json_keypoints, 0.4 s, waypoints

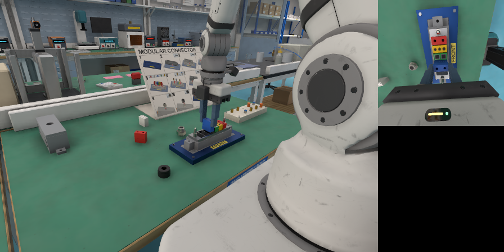R 431 -172 89, 1 0 -100, -100 -2 -1, 35. Base. Camera 26 275 346, 67 -61 -42, -66 -75 4
{"arm": {"points": [429.9, -171.5, 209.5, 458.6, -171.5, 89.7, 403.2, -172.4, 89.2]}, "base": [0.0, 0.0, 0.000]}

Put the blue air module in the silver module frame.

{"arm": {"points": [430.7, -173.5, 190.6, 440.9, -172.5, 70.6, 420.9, -172.8, 70.6]}, "base": [-0.1, 0.0, 0.000]}
